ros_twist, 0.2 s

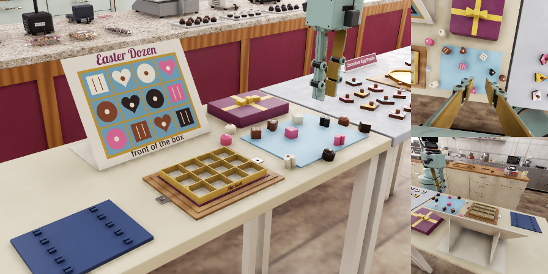R 505 -409 132, 1 0 -100, -100 1 -1, 38. Base. Camera 1426 247 503, -56 -71 -42, -78 62 0

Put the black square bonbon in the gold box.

twist: {linear: {x: 0.000, y: 0.000, z: 0.000}, angular: {x: 0.00, y: 0.00, z: 0.00}}
gripper: {position: 0.038}
cmd_vel: {linear: {x: -0.139, y: 0.000}, angular: {z: 0.00}}
